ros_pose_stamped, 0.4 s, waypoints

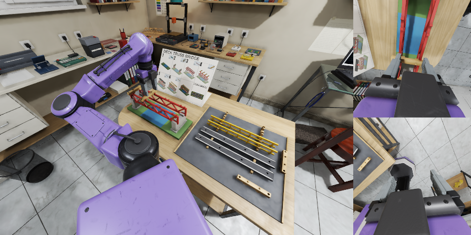R 398 -257 243, 0 0 -100, -1 -100 0, 94. L 215 606 190, 1 -1 -100, -89 -45 0, 57. Head 62 47. Camera 87 71 549, 32 60 -73, 88 -47 0
right_pose: {position: {x: 0.3976, y: -0.2566, z: 0.2427}, orientation: {x: -1.000, y: 0.005, z: 0.000, w: 0.001}}
right_gripper: {position: 0.0940}
left_pose: {position: {x: 0.2146, y: 0.6065, z: 0.1899}, orientation: {x: 0.850, y: -0.526, z: 0.006, w: 0.003}}
left_gripper: {position: 0.0575}
head: {pan: 1.083, tilt: 0.819}

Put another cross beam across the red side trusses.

right_pose: {position: {x: 0.3977, y: -0.2569, z: 0.2426}, orientation: {x: -1.000, y: 0.005, z: 0.000, w: 0.002}}
left_pose: {position: {x: 0.2634, y: 0.4656, z: 0.2079}, orientation: {x: 0.851, y: -0.526, z: 0.004, w: 0.005}}
head: {pan: 1.080, tilt: 0.819}
